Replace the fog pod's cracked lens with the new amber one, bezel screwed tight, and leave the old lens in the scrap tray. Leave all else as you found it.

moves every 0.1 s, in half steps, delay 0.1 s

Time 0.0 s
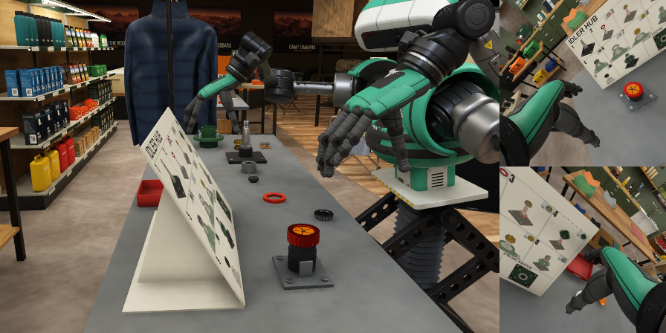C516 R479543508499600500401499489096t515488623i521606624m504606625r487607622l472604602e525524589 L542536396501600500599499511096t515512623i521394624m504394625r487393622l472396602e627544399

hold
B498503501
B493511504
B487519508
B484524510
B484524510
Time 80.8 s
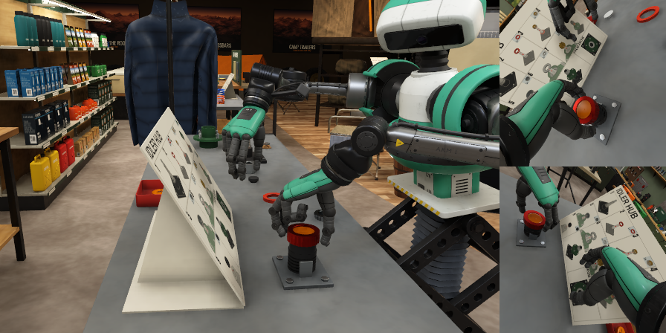C516 R501559474500600500451500413062t515508625i523586626m506585625r490540566l479539560e532523577 L527577426501600500591499458065t515493625i524413625m506414626r490459561l479460556e626534384

L502498498498416500500r500500502
L504500497498420500500l500499501e460370495
L502500498500418500500e437362508
L502500502502416500500
L501500506502410500500l500500501e399394538
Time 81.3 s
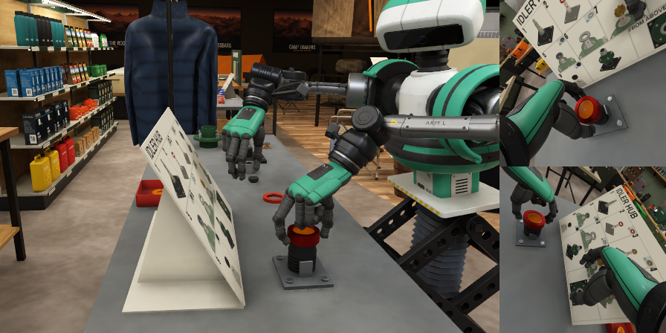C516 R501559474500600500451500413062t515508625i523586626m506585625r490540566l479539560e532523577 L528577425500600500593500537062t515492625i524415625m506415626r490460566l479461559e619515384

L500498504500402500500
L500500504502398500500
L502500502502398500500
L502500502502398498500
L502498502502398498500
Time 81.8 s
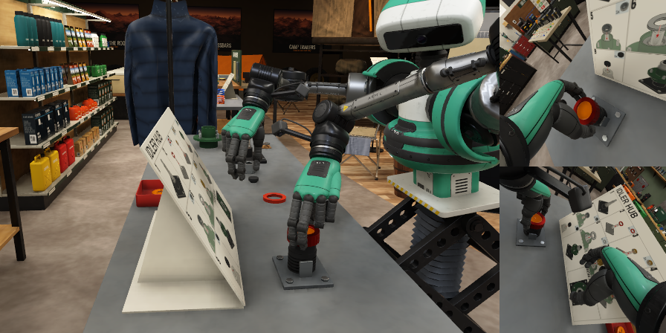C516 R501559474500600500451500413062t515508625i523586626m506585625r490540566l479539560e532523577 L528577426499600500528500596062t515492625i524415625m506415626r490460566l479461560e592494397

L502498504502398498500
L502500502502406498500t500498500i500503500m500503500
L500500500502444498500t500493500i500508500m500509500
L500498500502490498500t500489500i500512500m500512500
L502498498500540500500t500489500i500503500m500506500e518500486
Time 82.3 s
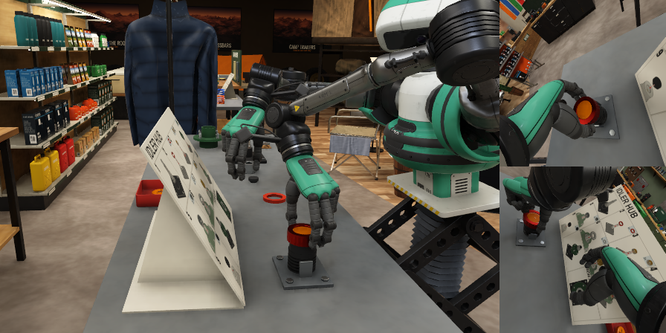C516 R500559474500600500451500413062t515508625i523586626m506585625r490540566l479539560e532523577 L528577427500600499449500586056t515489625i524418626m506418626r490460566l479461560e578493406

L502498498500578500500t500494499i499503499m500503498
L500498498500594500500t501479497i498509499m500509497r500500498l501499498
L500500498498598500500t502466492i498517497m499516495r500500497
L500498498498598500500t502463490i499519497m499517495l501500497
L498498496500596500500t503462489i499521496m500519494r500500497l500500497
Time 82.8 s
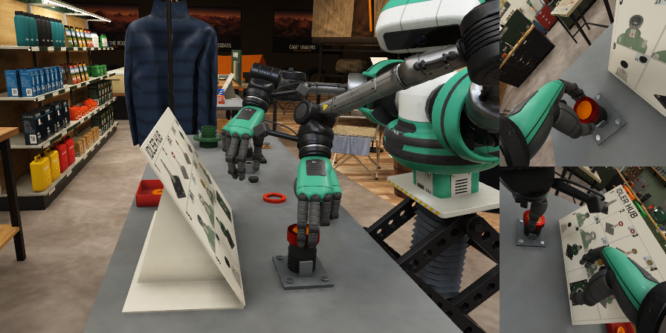C516 R501559474500600500451500413062t515508625i523586626m506585625r490540566l479539560e532523577 L528577427501600500523500597050t515486625i523421625m506421625r490460564l479460558e592493397

L498498496500596500500r500500497
L498498498498596502500r500500497l500500498
L498498498498594502500t502462489r500500497l501499498e607606450
L498498498500592500500
L498498498500590500500r500499497l500499498
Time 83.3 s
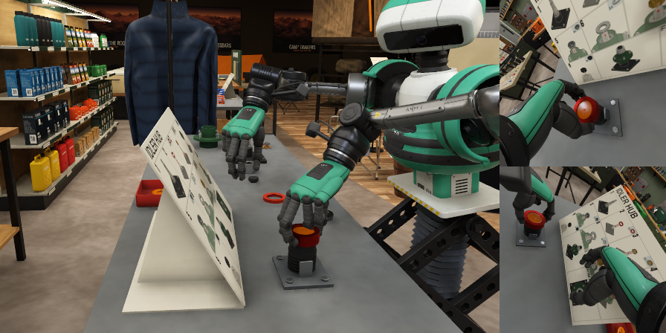C516 R501559474500600500451500413062t515508625i523586626m506585625r490540566l479539560e532523577 L528577426501600500587500550050t515486624i525421625m506422625r490460560l479460554e614509385

L498498500500588502500e557620499
L498498500500576502500
L500498500500558500500r500499499l500499499
L500498500498550500500
L500498500498548500500
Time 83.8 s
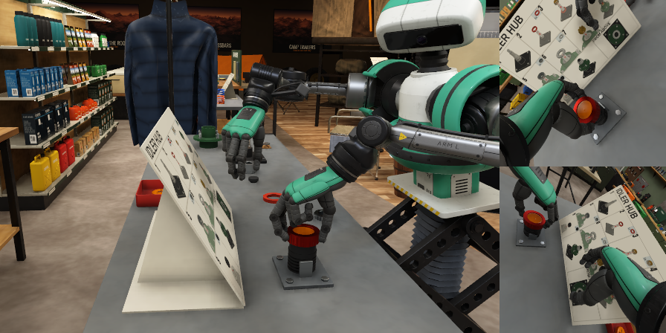C516 R501559474500600500451500413062t515508625i523586626m506585625r490540566l479539560e532523577 L527577426500600500598500478050t515486624i525421625m506422625r490459557l478459552e627533384

L500498500500546500500r499499499l500500499
L500498500500546500500
L502498502500546502500
L502498502500546500500
L502498502500548500500
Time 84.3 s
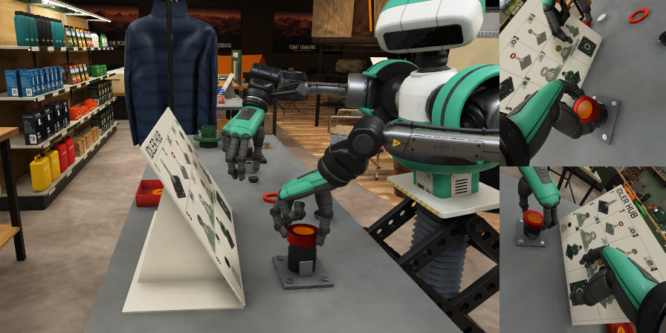C516 R501559474500600500451500413062t515508625i523586626m506585625r490540566l479539560e532523577 L527577426500600500579500439049t518486624i524421625m506422625r490458556l478458551e624526383

L502498502500548500500t497463489m500518495r500499500
L503498504500540500500
L505498505500528500500
L505498505500520500500t493462489m501516495
L507498505500518500500
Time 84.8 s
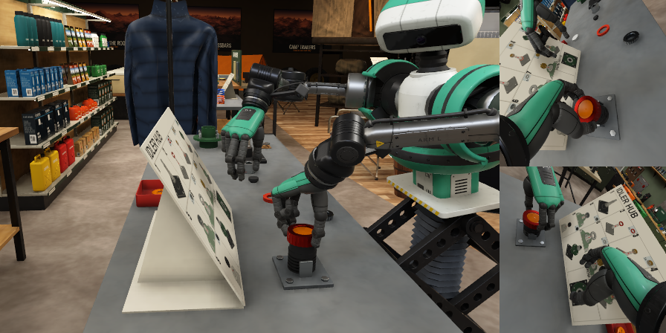C516 R500560474500600500451500413062t515508625i523586626m506585625r490540566l479539560e532523577 L526577426500600500554500416049t521486624i523420625m505424625r490457556l478458551e616513384

L502498502500498500500
Lt491462489
hold
hold
Lt492462489
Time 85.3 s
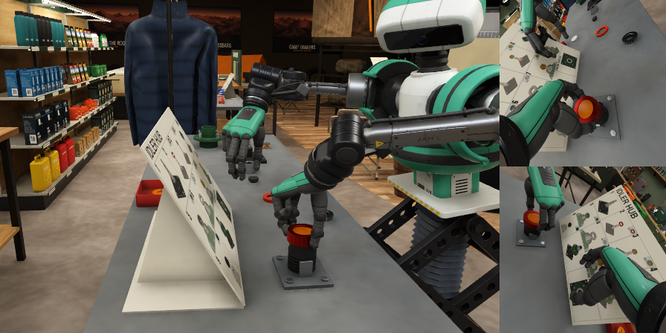C516 R501559474500600500451500413062t515508625i523586626m506585625r490540566l479539560e532523577 L526577426500600500554500416049t519486624i523421625m506424625r490457556l478458551e616513384

Lt497472494i499516498m501512497
L502498502500500500500t497490499i500505500m500504499
L502498502500496500500t501500500i500499500m500499500
L504498500500494500500t500501500i500499500m500499500
L502498500500492500500t500501500i500498500m500498500
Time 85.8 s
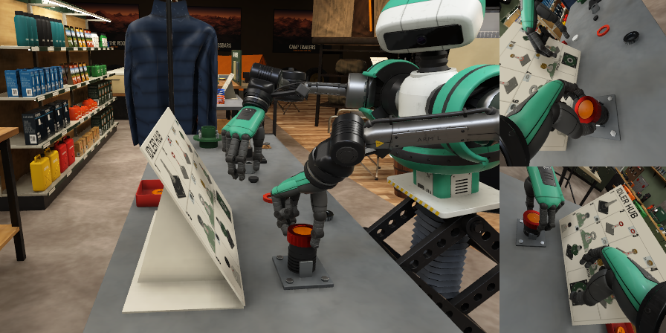C516 R501559474500600500451500413062t515508625i523586626m506585625r490540566l479539560e532523577 L526577426500600500556500417051t518488625i523420626m506423626r490457556l478458551e616513384

L502498500500492500500t500501500i500498500m500498500
L502496500500494500500t500505500i500494500m500495500r500501501l500501501
L502496500t499510499i500490500m500490500r500500503
L500492500t498510500i500489500m501488500r500501504l501502505
L500486500t498505500i500494500r500503505l501501504
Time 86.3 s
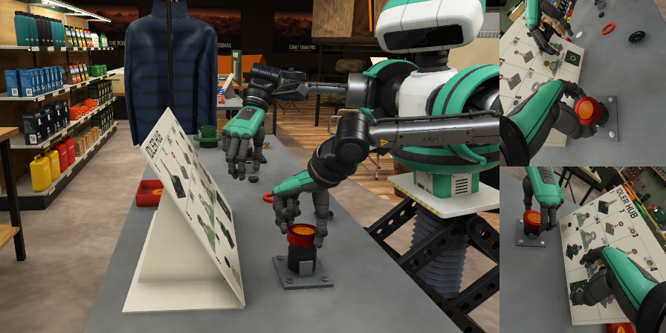C516 R501559474500600500451500413062t515508625i523586626m506585625r490540566l479539560e532523577 L526576426500600500560500420064t518494625i523413626m506417626r490458557l478459551e618515384

L500478500t498501500i500500499r500502506
L502462500500498500500l500500502
L509448495500494500500i500501500r500499503
L524446481500480500500r500500502l500500502
L543450465500466498500e544634501
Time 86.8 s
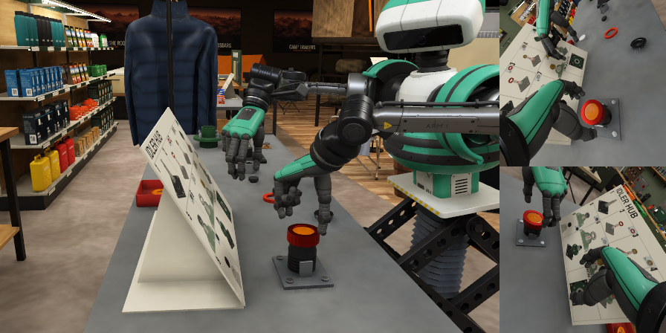C516 R501559474500600500451500413062t515508625i523586626m506585625r490540566l479539560e532523577 L527568426499600500562500421075t515499624i523408625m507408626r490460565l478461557e620517384

L554456454502454498500l501500502e542648517
L563462445500446498500e543624529
L563466445498444498500e539588531
L559468449498448498500l500500501e535552524
L547476457500458498500e530526516
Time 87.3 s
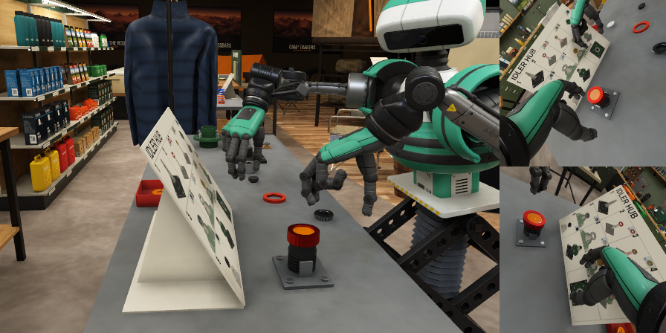C516 R501559474500600500451500413062t515508625i523586626m506585625r490540566l479539560e532523577 L541556414499600501589501454076t515499624i523408626m507408626r490460566l479461559e632551389

L536482468500470498500
L520488482498484498500
L507496495498494498500
L502500500
hold
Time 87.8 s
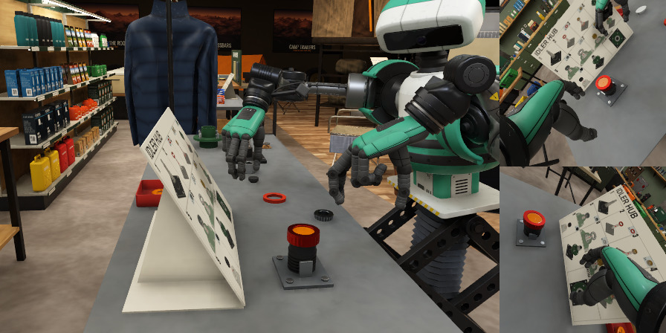C516 R501559474500600500451500413062t515508625i523586626m506585625r490540566l479539560e532523577 L549552406499600500597501477076t515499624i523408626m507408626r490460566l478461559e637556392

hold
hold
hold
hold
hold
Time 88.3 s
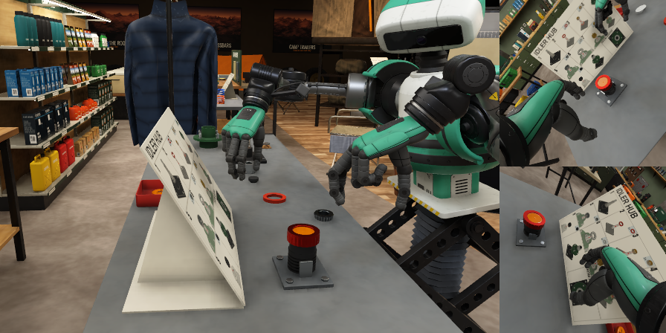C516 R501559474500600500451500413062t515508625i523586626m506585625r490540566l479539560e532523577 L549552407500600500597500477076t515499624i523408626m507408626r490460566l478461559e637556392

hold
hold
hold
hold
hold
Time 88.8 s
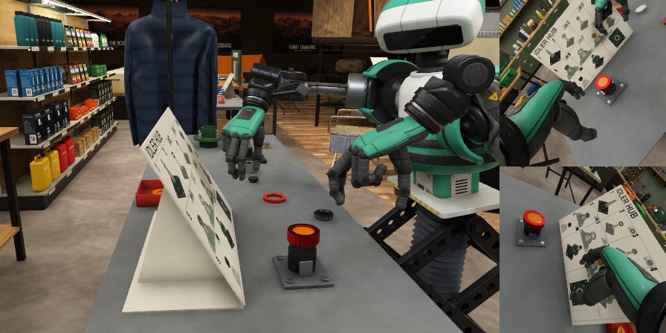C516 R501559474500600500451500413062t515508625i523586626m506585625r490540566l479539560e532523577 L549552407500600500597500477076t515499624i523408626m507408626r490460566l478461559e637555392

done
